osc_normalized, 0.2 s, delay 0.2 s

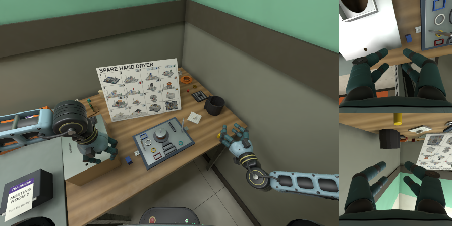R 459 -270 944, 98 14 -14, -14 99 -1, 36, tips 19 -26 131, 19 26 131, -19 26 131, -19 -26 131. L 321 240 982, 0 0 -100, 27 -96 0, 29, tips 19 23 131, 19 -22 131, -19 -23 131, -19 23 131. Base. Camera 129 0 1462, 63 0 -77, 1 -100 0

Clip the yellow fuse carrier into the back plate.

[0.056, 0.013, -0.083, -0.042, 0.467, -0.041, 0.31, 0.000, 0.000, 0.000, 0.000, 0.000, 0.000, 0.000, 0.000, 0.000, 0.000, 0.000, 0.000, -0.002, -0.001, 0.001, 0.000, 0.000, 0.000, 0.49, 0.000, 0.000, 0.000, 0.000, 0.000, 0.000, 0.000, 0.000, 0.000, 0.000, 0.000, 0.000, 0.000, 0.000, 0.000]
